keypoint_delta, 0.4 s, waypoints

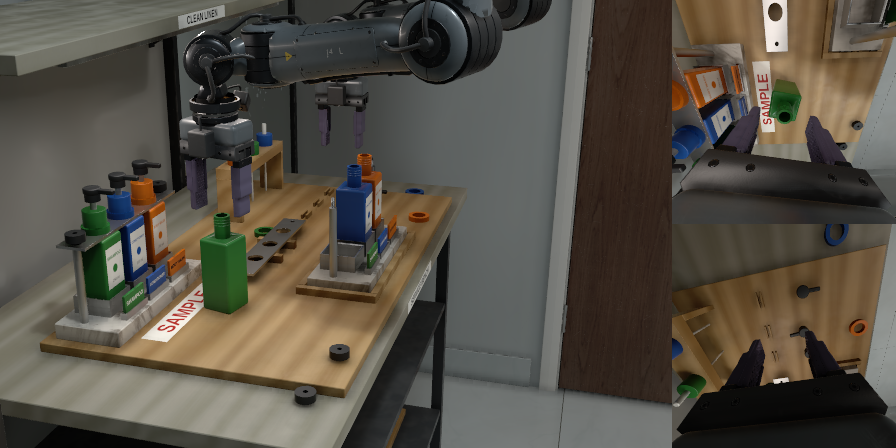R 11 433 1688, 0 100 0, 96 0 -29, 58. L -168 401 1199, 0 100 0, 88 0 -48, 64. Base. Camera 580, 0 34 94, 100 0 0

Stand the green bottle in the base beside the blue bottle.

R500500500500500500500500500 L501564501 B500500500
